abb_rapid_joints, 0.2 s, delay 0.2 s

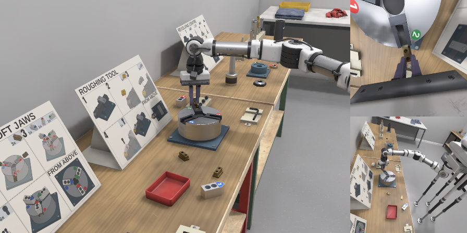R joints 42 94 -92 54 -84 90 -109, 889 -170 95, -1 3 -100, 86 51 1, 13. Torso joints 635. Base. Camera 396 1120 688, 37 -82 -43, -91 -41 -1
MoveAbsJ [42.0,93.5,-92.5,53.6,-84.1,90.3,-109.4], vmax, fine, tool0;
g_MoveTo 13.4;
Set_torso [634.6];
Set_base [0.0,0.0,0.0];

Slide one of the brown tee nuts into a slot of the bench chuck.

MoveAbsJ [42.4,93.5,-92.4,55.1,-83.9,90.3,-108.4], vmax, fine, tool0;
g_MoveTo 0.1;
Set_base [0.0,0.1,0.0];
